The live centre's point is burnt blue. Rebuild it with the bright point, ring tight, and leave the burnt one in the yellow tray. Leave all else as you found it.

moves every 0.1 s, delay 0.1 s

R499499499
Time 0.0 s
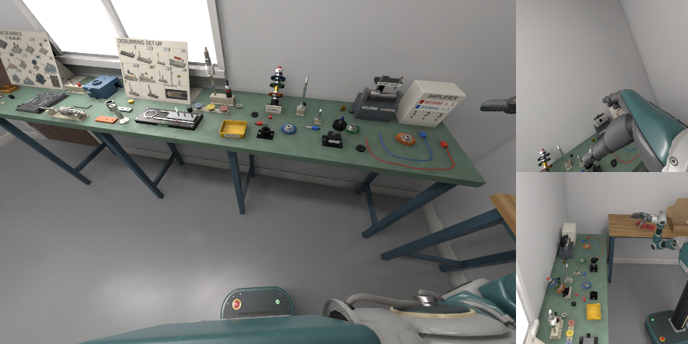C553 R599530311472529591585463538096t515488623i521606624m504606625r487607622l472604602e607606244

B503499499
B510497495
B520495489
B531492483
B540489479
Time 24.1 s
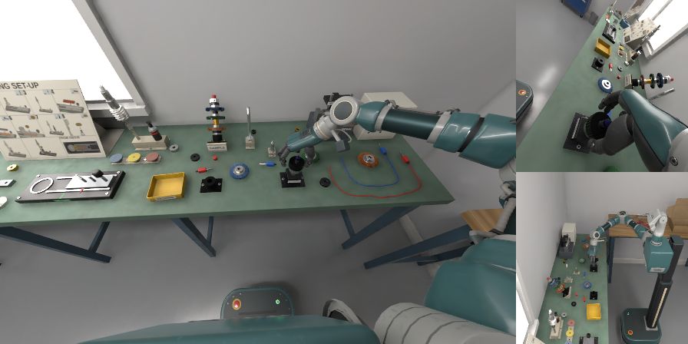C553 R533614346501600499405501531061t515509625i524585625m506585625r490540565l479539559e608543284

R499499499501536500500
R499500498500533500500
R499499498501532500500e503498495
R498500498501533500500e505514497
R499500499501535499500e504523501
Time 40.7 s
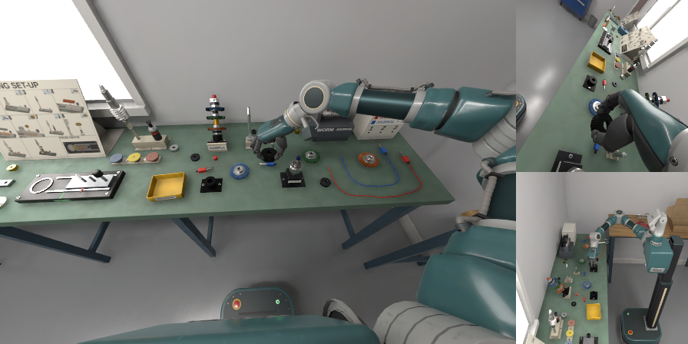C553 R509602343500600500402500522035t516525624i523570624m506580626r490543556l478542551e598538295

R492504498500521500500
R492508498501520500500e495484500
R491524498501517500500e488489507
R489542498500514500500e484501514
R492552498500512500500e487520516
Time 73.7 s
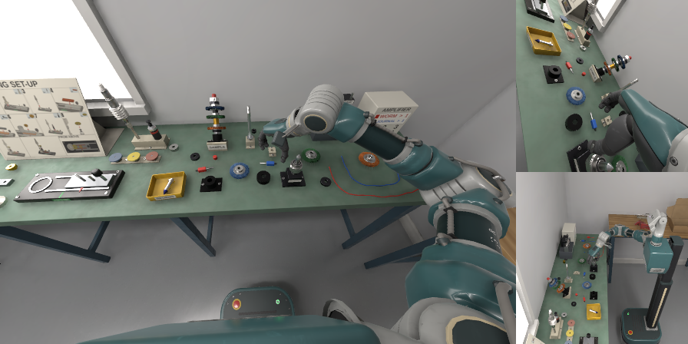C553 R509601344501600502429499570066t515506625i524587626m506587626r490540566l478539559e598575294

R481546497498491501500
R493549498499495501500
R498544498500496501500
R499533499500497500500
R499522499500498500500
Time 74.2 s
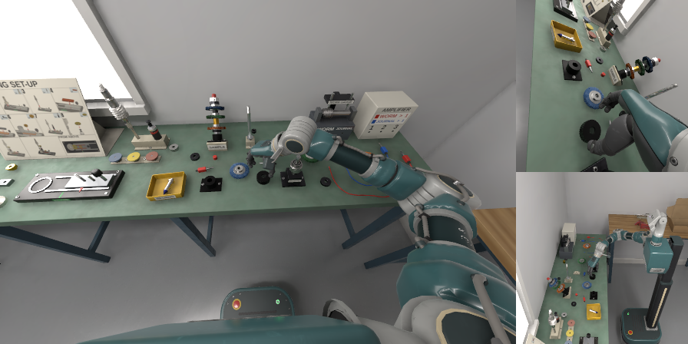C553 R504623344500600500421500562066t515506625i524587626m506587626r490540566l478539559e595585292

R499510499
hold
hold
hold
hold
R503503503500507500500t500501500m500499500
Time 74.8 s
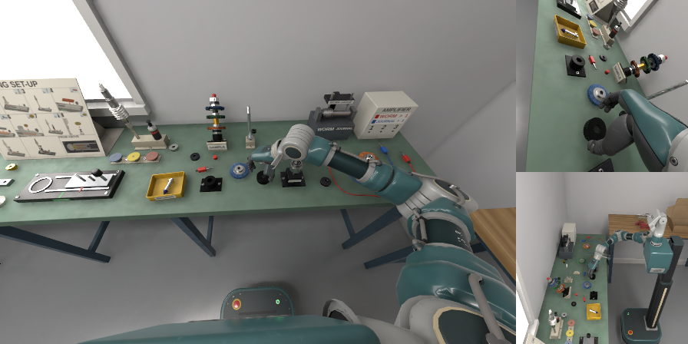C553 R504626344500600500421500561066t515506625i524587626m506587626r490540566l478539559e595586291

R506508506500514500500t500508500i500496500m500495499r500500499l501500499
R506513506500514500500t500501500i500499500m500499500r500500501l501500500
R503516503500509500500t501510500i499495500m500495500r500500499l500500499
R501517501t500500499i500498500m500498501r500500501l500500501
R500516499t500503500i500496500m500495500
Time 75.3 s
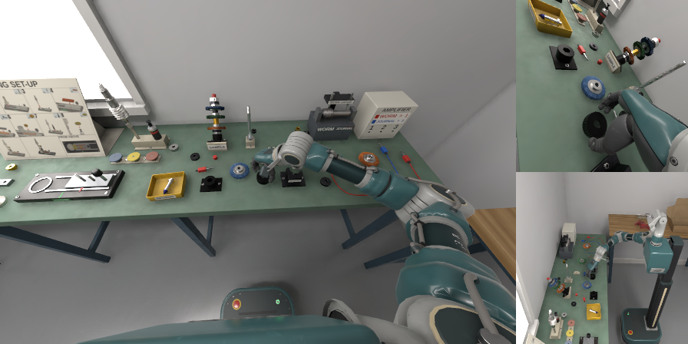C553 R506632346500600499432500574053t515514625i523583626m506582625r490540566l479539559e595590289

R499510498t500503500i500495500m500495500
Rt500504500m500495500
Rt500504500i500495500m501500500
R499500499t500500499i500499500m500499500
Rt501515498i500493499m500492498r500500498l500500499
Rt502529493i499486497m499485496r500500497l500500497
Rt503537489i498482496m500482494l501500497
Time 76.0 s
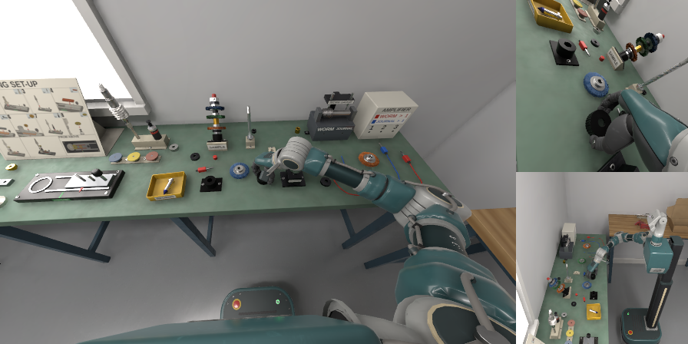C553 R506635346500600500432500574046t515517624i524578625m506578625r490540566l479539559e595591289

Rr500500497
Rt503536488i498481496m500481494r500500497l501501498
Rl500500498
R499497499r500500497l500500498
R499488499l500500498
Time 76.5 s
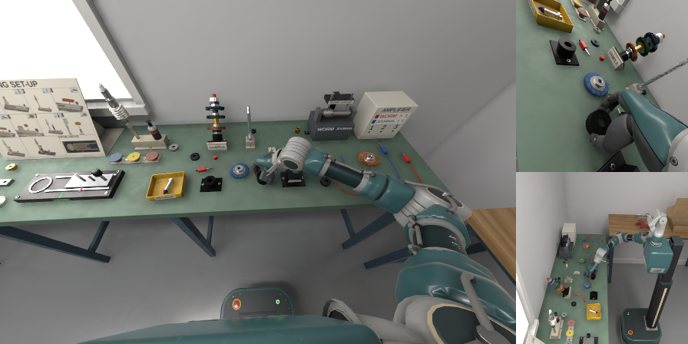C553 R506635346500600499432500574044t516518624i524577625m506577625r490540561l479540555e595591289

R499478499r500501497l500501498
R499471499501496500500
R499468499500492500500r500501497l500501498
R499463500500487500500e504478508
R500459500500483499500
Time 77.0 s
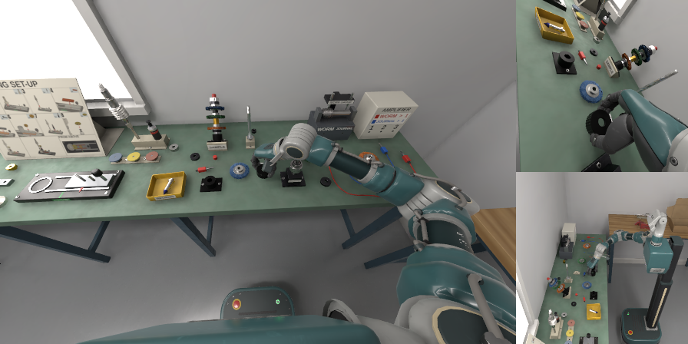C553 R506621346500600500425500566044t516518624i524577625m506577625r490541557l478541552e596584291

R500456499500481499500r500501499l500501499
R499455499500481500500
R500455499500480500500
R502457500499480500500r499502499
R506464500499480500500
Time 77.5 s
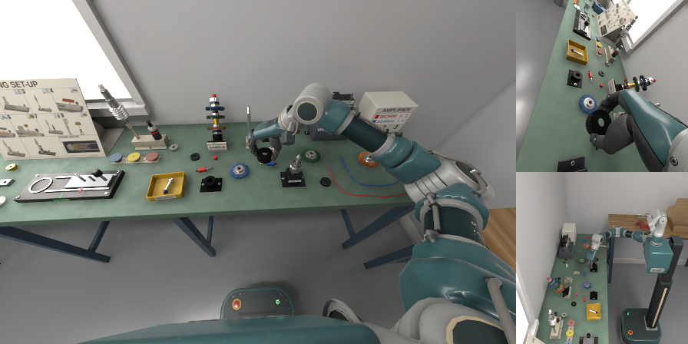C553 R507599346500600500407500537044t516518624i524577625m506577625r490542556l478542551e595574297

R511472500499480500500
R515481500500480500500
R518487501500481500500
R520494501500481500500
R523497501499480500500
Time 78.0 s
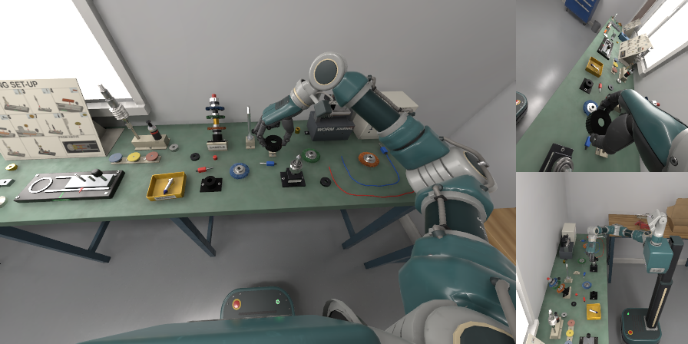C553 R515590347500600500400500503044t516518624i524577625m506577625r490543556l478542551e594571298

R525499500499480500500
R525500501500481500500
R523500501500483499500
R519500501500485499500
R513500500500489500500
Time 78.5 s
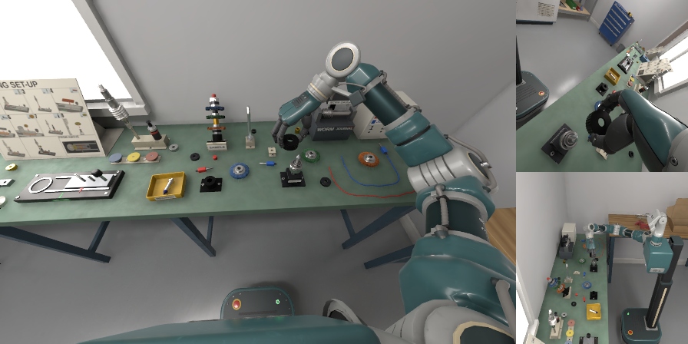C553 R528590348500600500404500471044t516518624i524577625m506577625r490543556l478542551e594570298

R508500500500493500500
R504499499
R501499499500499499500
R499499498
hold
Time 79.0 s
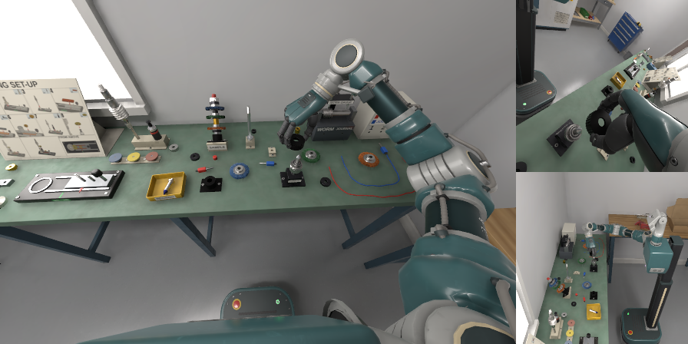C553 R530590348500600500406500465044t516518624i524577625m506577625r490543556l478542551e594570298

hold
R499499499
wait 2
R503507497
R506515495
R509519494e510506490
R508518494e510504490
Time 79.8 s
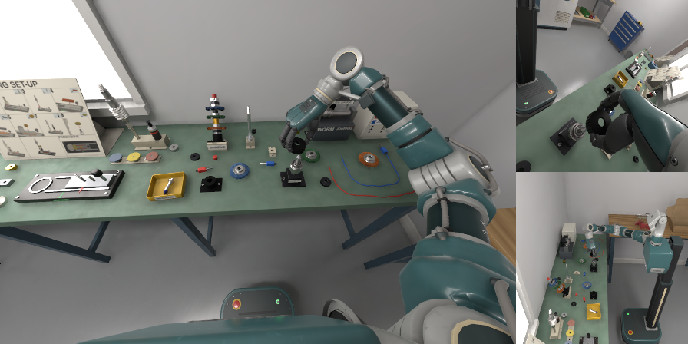C553 R533595347500600500406500465044t516518624i524577625m506577625r490543556l478542551e596572296

R506518495
R503517496
R501515498
R500514498
R500514499
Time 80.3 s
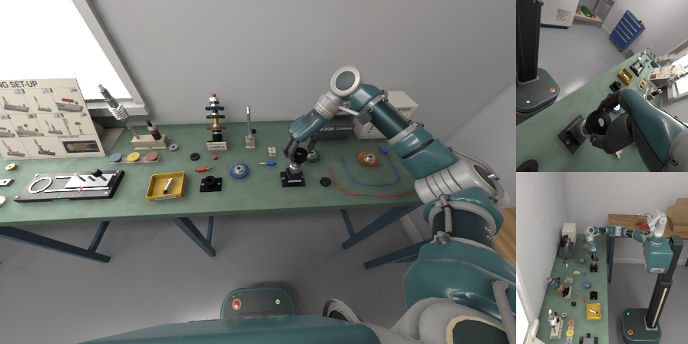C553 R535604346500600500406500465044t516518624i524577625m506577625r490543556l478542551e599575293

R500514499
R499512499
R498510498
R498510498
R499509499
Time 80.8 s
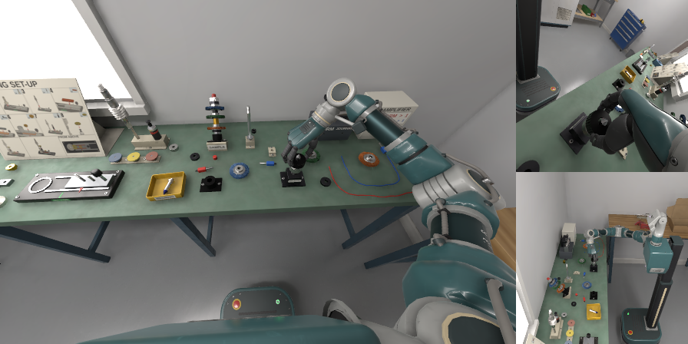C553 R535611346500600500406500465044t516518624i524577625m506577625r490543556l478542551e599578291

R499505499
hold
hold
R499500498500522500500
R499500498500543500500
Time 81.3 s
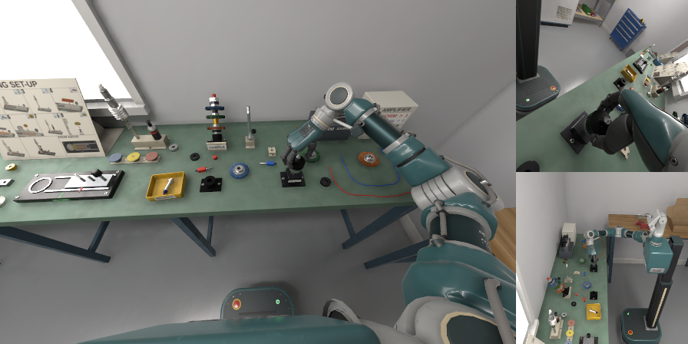C553 R535612346501600500403500474044t515518624i524576625m506577625r490543556l478542551e601578289

R499500498501555500500
R499501498501555500500e527491467
R499501499501553500500
R499501499500551500500
R500501499500550500500
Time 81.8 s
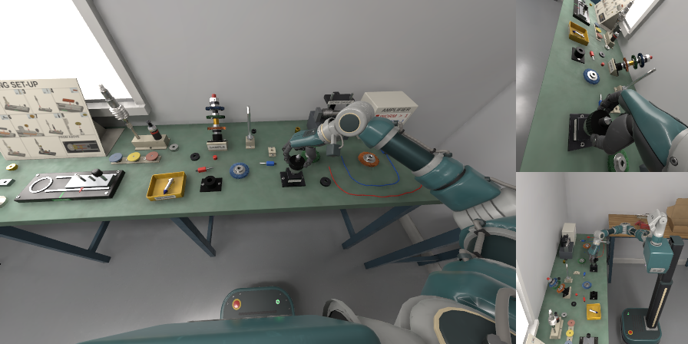C553 R535612346500600500422500562044t515518624i524576625m506577625r490543556l478542551e612575276

R500501499501550500500e499506498
R500501499501552499500
R500500499501554499500
R500500499500555499500
R500500499500556499500
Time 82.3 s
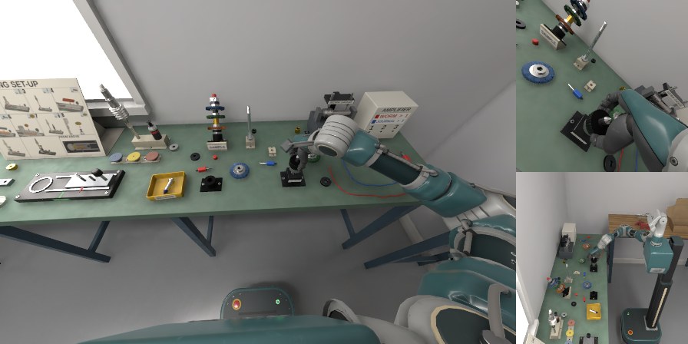C553 R535612346499600500502500600044t516518624i524576625m506577625r490543556l478542551e606581282

R500499499501551499500
R500499499501541498500e470509527
R500499499500533499500e479493524
R500499499500530499500e489465526
R501499499500532499500e491440529
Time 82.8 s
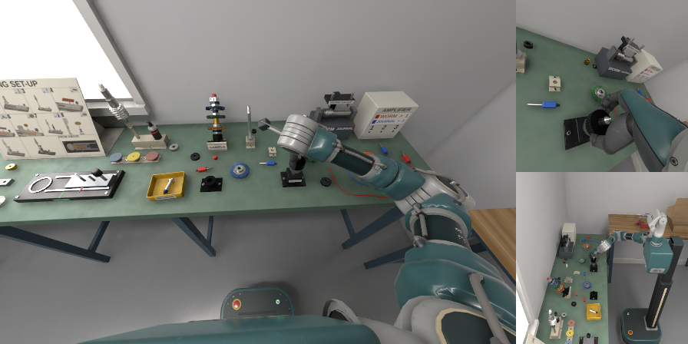C553 R535612346499600500567500574044t516518624i524576625m506577625r490543556l478542551e593580296

R502499499500535499500e486434528
R502499499500539499500e481441524
R503499499500545499500
R503499499500549499500t501530492i498485497m500486496
R502499498500540499500t500512498i499495499m500495499
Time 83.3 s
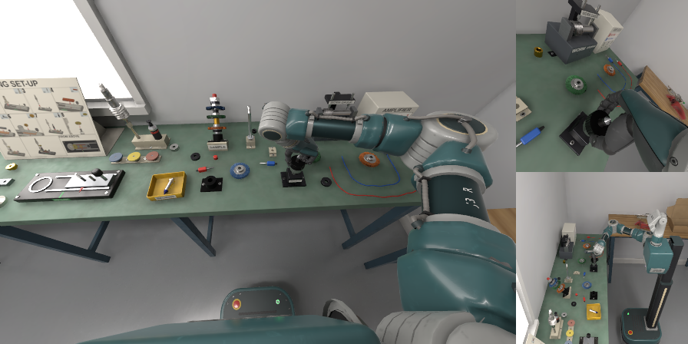C553 R535613346499600501599501511044t516516624i524575625m506576625r490543556l478542551e583553308

R502499498500526499500t500501500i500501500m500501500e485482507
Rt501500500i500503500m500502500
R501499498499502500500t501501500i500504500m500503500e497492501
R499500499499495500500t502502500i500504500m500504500e499493500
R498500499499488501500t501500500i500505500m500506500r500499501l500500501
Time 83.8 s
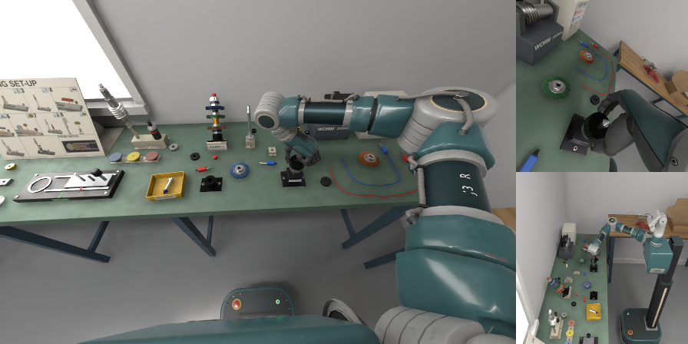C553 R536612346501600500600499490054t515510624i524578625m507579625r490543556l478542551e579547310

R498501498499472501500t501498500i500507500m500507500r500498504l501498503
R499501498499455501500t499498500i500505500m500504500r500499503l501497504
R499501498499445500500r500498506l500499503e529491482
R498500498499443500500t499501500r500499504l500499502
R498500498499443501500r500500504l500500502e537494471
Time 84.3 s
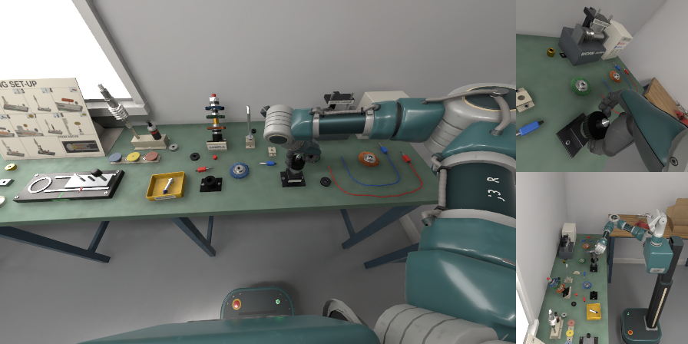C553 R535613346500600500580500561062t516508624i524584625m507584625r490540562l478540555e590543303

R498500498499443501500r500501503
R498500498499443501500r500500502l501500502e543502460
R498500498500444501500r500500502
R498500499500447502500l500500502e531502462
R498500499500451502500r500499501l500500502
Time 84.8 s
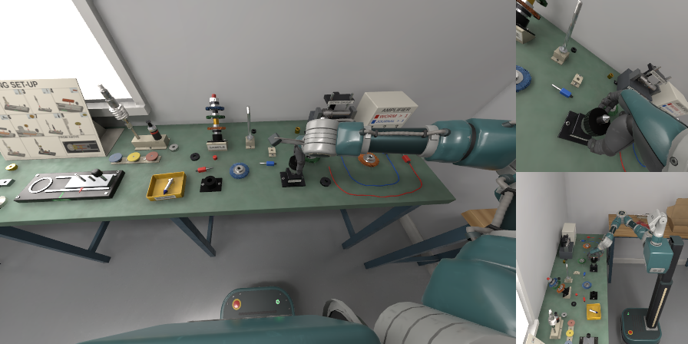C553 R535613346501600499494501600061t515509624i524584625m507584625r490541565l478539558e608543285

R498499499499455501500
R498500499499460501500
R498499500500463502500
R499499500500464502500
R499499499500465501500
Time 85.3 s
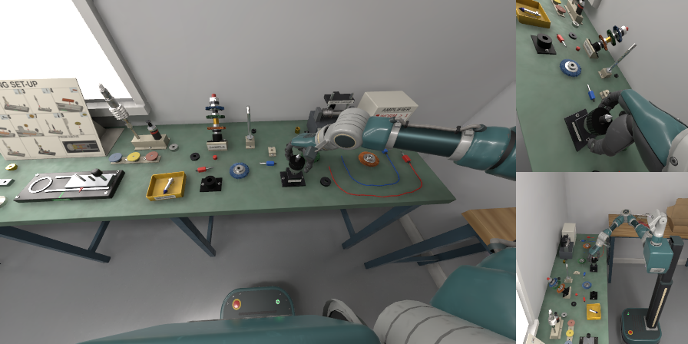C553 R535613346501600499430501571061t515509624i524585625m507584625r490540566l478539559e613544278

R498499499500465501500
R498499499500463501500
R498499499500458501500
R498499499499454501500
R499499499499449501500
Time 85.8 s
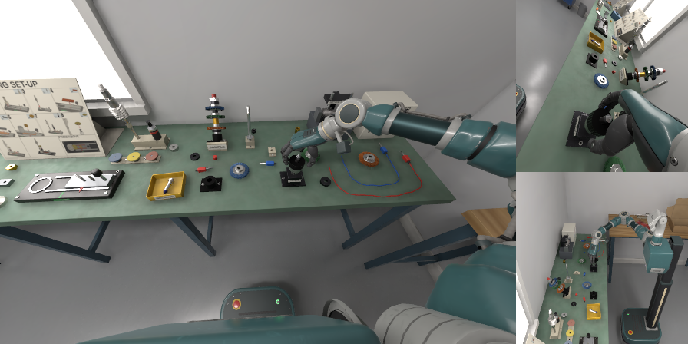C553 R535613346500600500401500510061t515509624i524585625m507584625r490540566l478539559e609549285

R499499499500445501500
R499499499500443500500e465505537
R499499499500443500500
R499498500499443500500
R500499499499443499500t500502500i500498500m500499500e459499530
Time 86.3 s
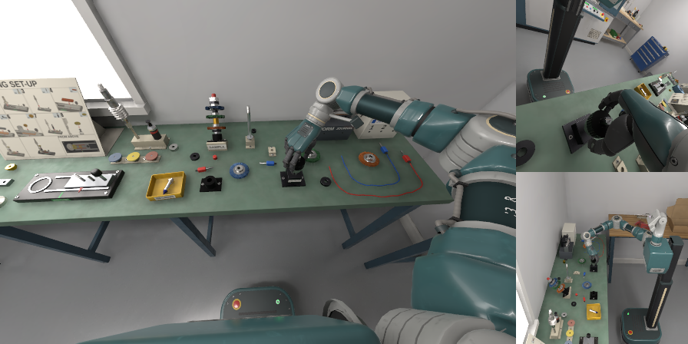C553 R535612346499600500436499423061t515509624i524585625m507584625r490540566l478539559e592552301

R500499499500443499500t500505500i500495500m500495500
R500499500500444499500i500495500e465493520
R500499500500444498500t499505500i500495500m500495500e468486516
R500498500500444498500t499504500i500495500m500495500e473478511
R500498499500459498500t499499500i500495500m500495500
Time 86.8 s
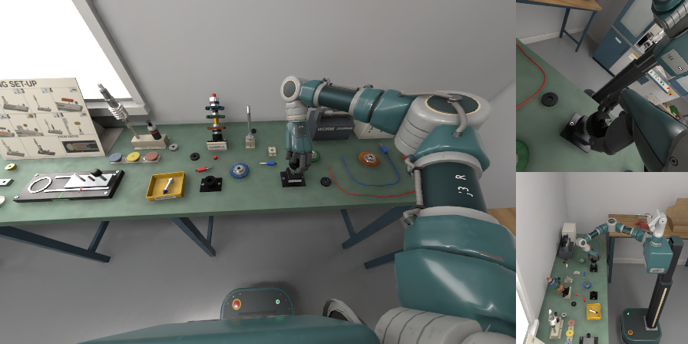C553 R535612345499600499530500405049t515514624i524578625m507578625r490540566l478539559e576547311

R500499499500480499500i500495500m500495500
R501500499i500495500m499500500
Ri500495500m500501500
R499500499501500499500t500511499i499497500m500495499
Rt502526496i498491498m500488497r500500498l501500498
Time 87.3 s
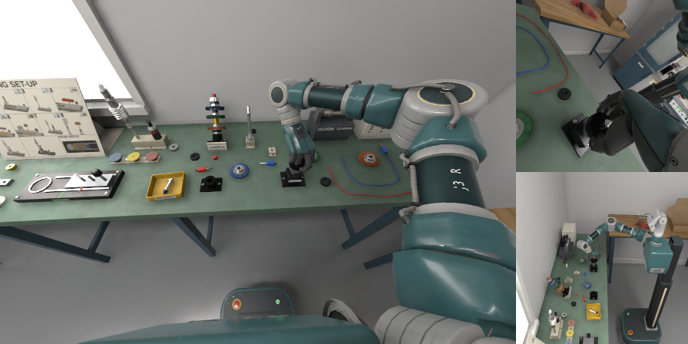C553 R535612346500600499546500411047t515512624i524573625m506576625r490540566l478539559e575546311

R499500499501507500500t503537491i498485496m499483495r500500497e500498500
R499500499501527500500t503538489i498483495m499483494l501501497
R499500498501546500500t503538489i498481495m499480494r500500497
R499500498500555500500r500500497l501500498e522507490
R499500499501556500500l500500498
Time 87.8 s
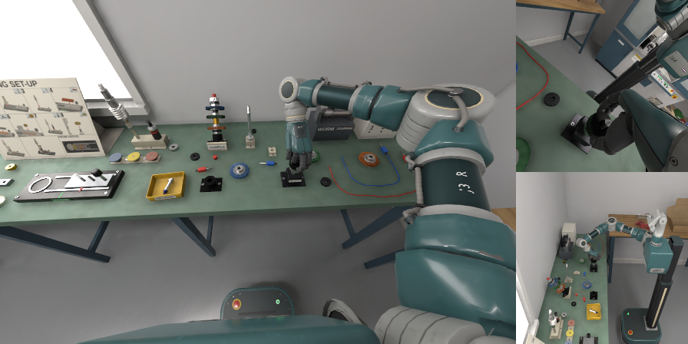C553 R535612345500600500494500400043t515516624i524573625m505575625r490540562l479540556e580547309

R499501499501556499500m500480493r500500497l500500498e533504481
R499501499501557500500e538502475
R500501500501557500500r500501497l500501498
R500501500502557500500e540497466
R500502500502557499500
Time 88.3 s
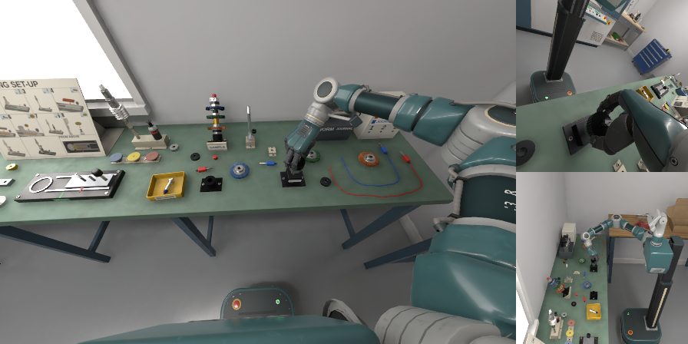C553 R535612346500600499413500451043t515516624i524573625m506575625r490541558l478541553e598547297

R501502500501556499500r500501499l500501498
R502502500501553499500e527492467
R502502500502550499500
R503502500502544498500i497480494m500479493r500501499e512480479
R504503500501537498500
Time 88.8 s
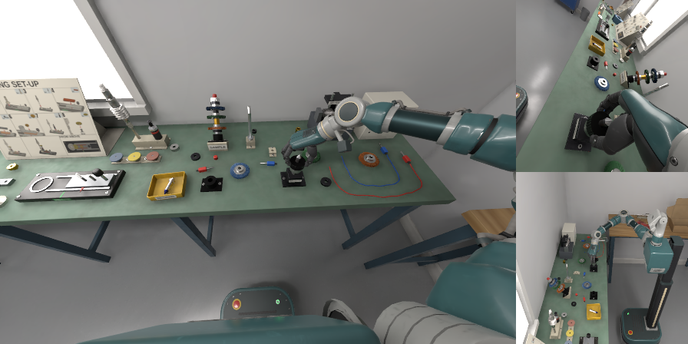C553 R534612346499600500408499538043t515517624i524573625m506576625r490542557l478542551e611542282

R504503500501533498500
R504503499501531498500
R504503498500531498500e502499496
R504503498500532498500e504514498
R504503498500534498500e503522502
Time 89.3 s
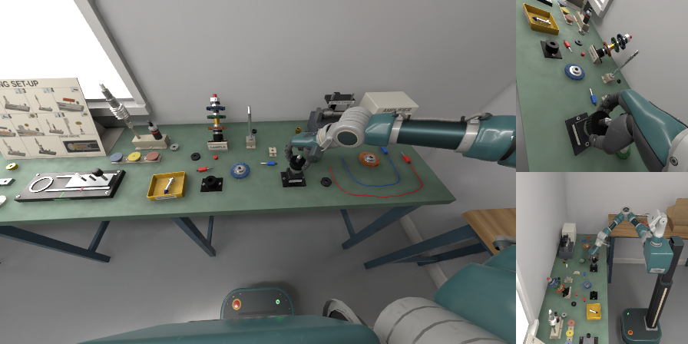C553 R534612346498600500442499581043t516517624i524574625m507576625r490542556l478542551e613539278

R504502498500539497500e497519510
R504502499500545497500
R504502498500550497500t500535490i497478495m499478493r499501499
R504501498500554498500e470497536
R504501498500556498500e463496540
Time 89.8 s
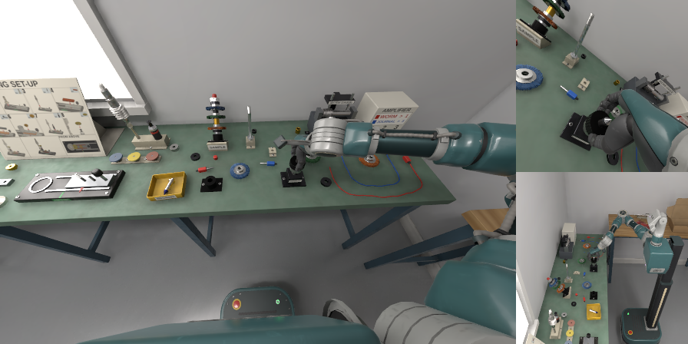C553 R534612346498600500518500598043t519517624i524574625m507575625r490543556l478542551e606543289

R504501498500557497500t498535489i497478494e460499540
R504501497499557497500e458503537
R503500496499557498500t497537489i497480495m499481494e458505532
R503500496499557498500e459492526
R502500496499557498500t496538488e458478521
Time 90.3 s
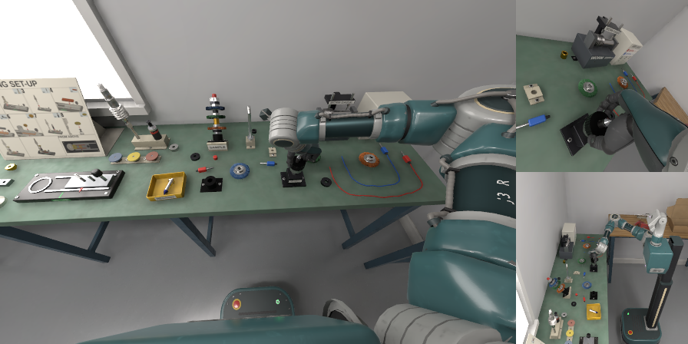C553 R535613346498600500593502538043t519515625i524572625m506573625r490543556l478542551e585542305

R502500496500548497500t497520496i499491498m500491497e464477515
R501500496500532498500t501501500i500501500m501500500e476484508
R501499496499516499500t502500500i500502500m500501500e487492504
R501499497t502500500i500503500m500502500e493496502
R500500498499497499500t501500500i500503500m500503500
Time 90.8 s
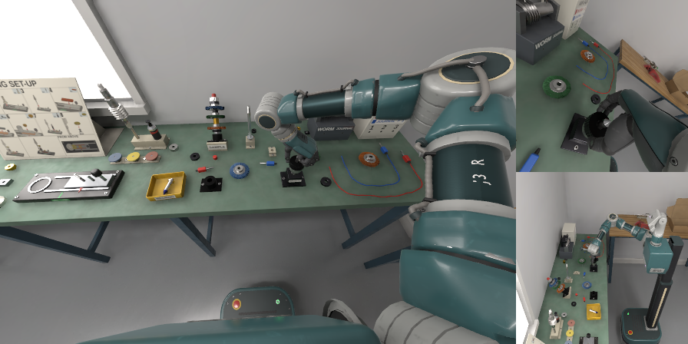C553 R535613346499600500599501487049t519510625i524574625m507574625r490543556l478542551e575535310

R500500499500491499500t499500500i500503500m500503500
R500500499500479499500t498496500i500508500m500508500r500499504l500498503
R500500499499462500500t496497500i500508500m500508500l500499503
R499500498499449500500t495498500r500498507l501498506
R499499498500444500500t497501500l501500504
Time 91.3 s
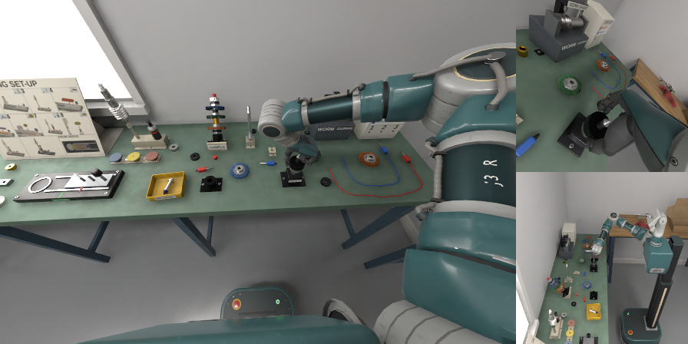C553 R535613346500600499593500536061t516507625i524583625m507584625r490541560l478540554e581532306

R499499499500443500500t499502500r500500504l500500503
R499500499499443501500r500500502l500500502e542500469
R498500499499444501500r500500502
R497500498499444501500t500501500e549519460
R498500499500446501500r500500502l501500501
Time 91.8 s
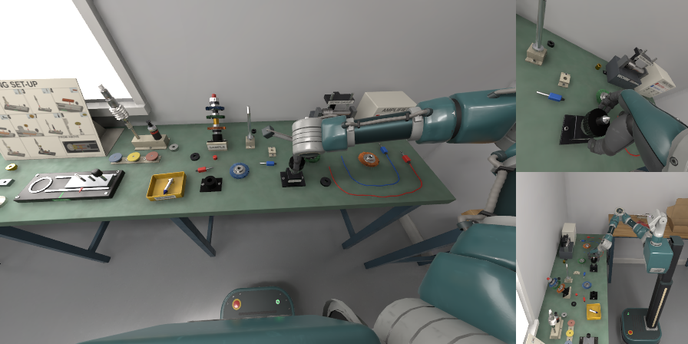C553 R535613346500600499520501598060t515509625i524584625m507584625r490541565l478540558e601535291

R500500499500450501500
R499500499500454501500
R499500499500460501500l500499501
R499499500500465501500i499500500
R499499500499467501500
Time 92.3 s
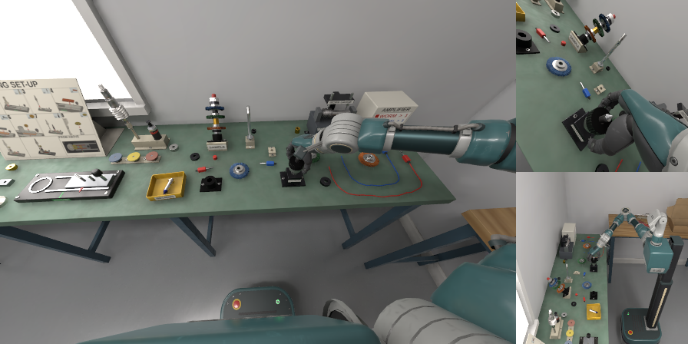C553 R535613346501600500445501584060t515509625i524584625m507584625r490541566l479539560e611538279

R499499500499467501500e503508498
R499499500500467501500e504521500
R499500499500467501500e503529503
R499500499500465501500e499527507
R498499499500458501500e492525515
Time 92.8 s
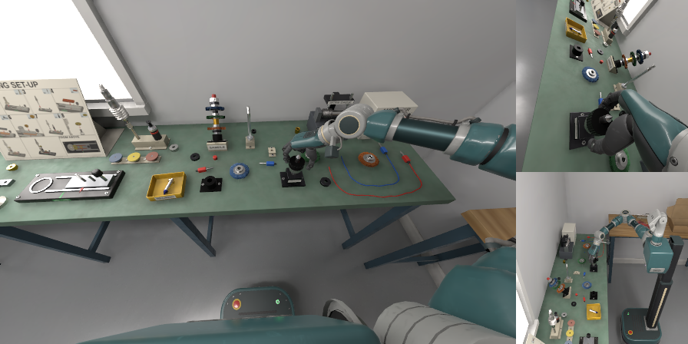C553 R535613346500600500408500540060t515509625i523584625m507584625r490541566l478539560e612548281

R498499499500451501500
R498499499499446501500
R499499499499444500500e469508536
R499499499500443500500
R499498499500443500500e461501537
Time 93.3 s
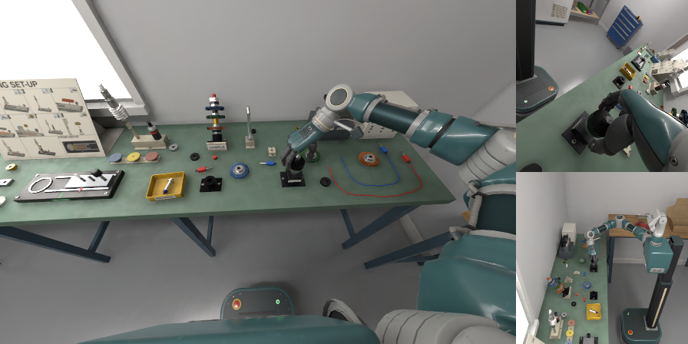C553 R535613346499600500413500450060t515509625i523584625m507584625r490541566l478539560e599554295

R499499499499443499500
R500499500500443499500t500502500i500498500m499498500
R500499499500443499500t500504500i500495500m499495500
R500499499500444499500t500504500m500495500
R500499500500444498500t500504500i500495500m500495500
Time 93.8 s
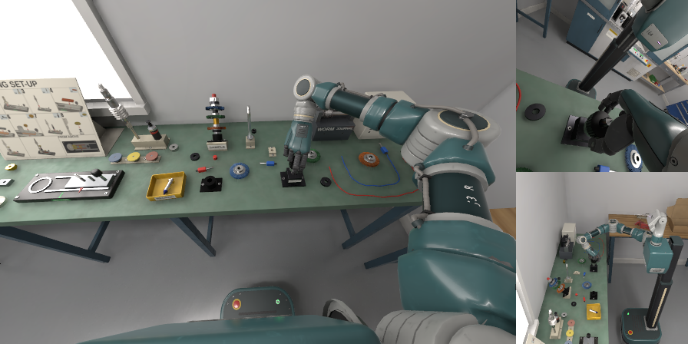C553 R535613345498600500495500400053t515512625i523580625m506580625r490541566l478539560e582555308

R500499500500446498500t500504500i500495500m500495500
R500498500500463498500t500499500i500495500m500495500
R501498499501484498500i500495500m500495500e486460504
R501499499i500495500m500499500
Rt499500500i500495500m500501500
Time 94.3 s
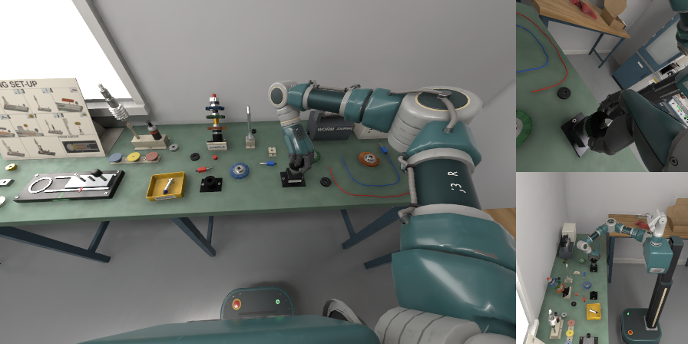C553 R535613346500600500546500411049t516511625i523574625m506575626r490541566l478539560e574544312

Rt500513499i500495499m500494498r500500499l501500499
Rt501528495i499490497m500487496r500500497l501500497
Rt503539489i498483495m500481493
Rt503537490m499482494r500500497l501500497
R499500499t503538489i498481495m499480493r500500497l501500497
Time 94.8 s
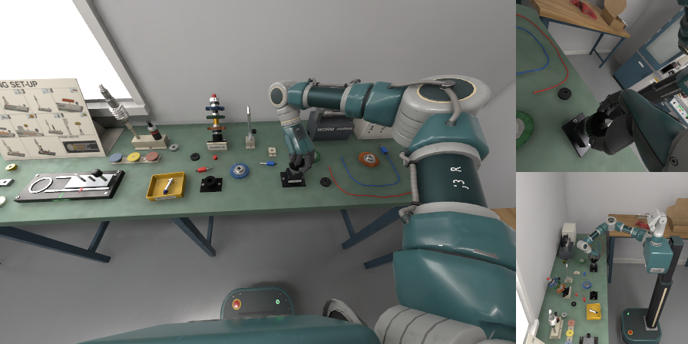C553 R535613346500600500546500411044t516515624i524573625m506574625r490540563l479539557e574544311

hold
R499500499r500500497l500500498
Rt502535490m500481494r500501497l500500498
Rt501526494i499486497m500485496l500500498
R499500499500510500500r500501497l500501498
R499500499500530500500
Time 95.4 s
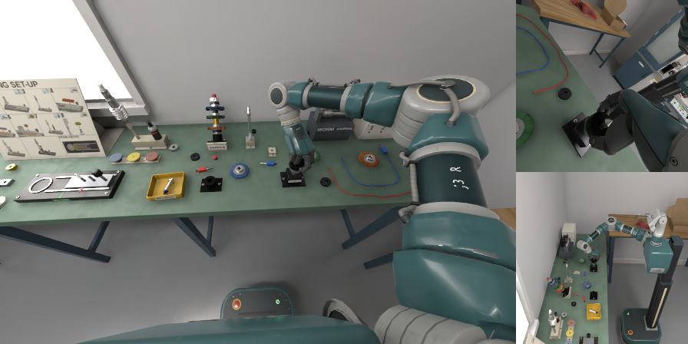C553 R535613346500600500545500411044t516515624i524572625m506574625r490541559l479539553e574545312

R499501499501548500500t502529494i498485497m500484496r500501498e517508493
R499501499501556500500t503532492i497483496m499482494l500501499
R499501499501557500500t504535490i497481495m499480493r500501499e530503484
R499501500501557500500t504537490i497480495m499479493r500501499l500501499
R499501500501557500500l500501500e538501475
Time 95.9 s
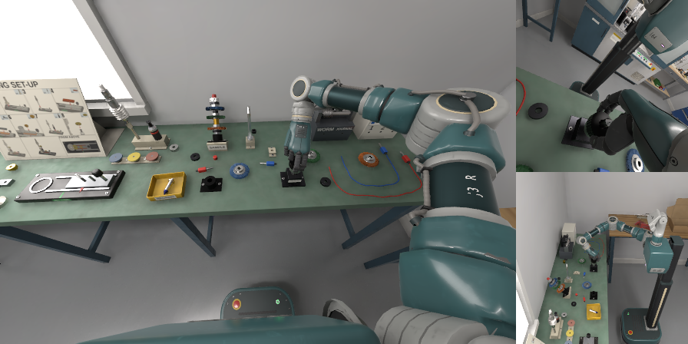C553 R535613346500600500462500407043t515515624i524573625m506575625r490542556l478541551e587547305

R500502501501557500500
R500502501501558499500e540496465
R501502501502558499500
R502503501502556499500
R502503501502553499500e527489466
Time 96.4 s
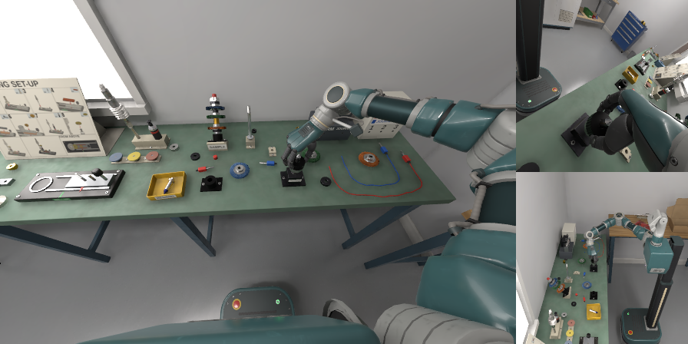C553 R534612346500600499402500482043t516516624i524573625m506575625r490543556l478542551e606545289

R503503500501550499500
R504503500501543499500
R504503500501536498500e505483488
R504504499500532498500e501481493
R504504499500531498500e501489495
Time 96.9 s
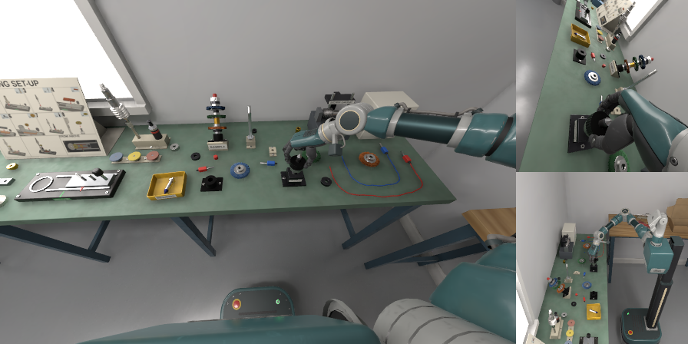C553 R534612346499600500416499555043t518516625i524574626m506575625r490543556l478542551e611537280

R504504498500531498500e503503496
R504504498500532498500e503514499
R504504498500533498500e503520502
R504503498500539498500e498525509
R504503498500546498500e491520518
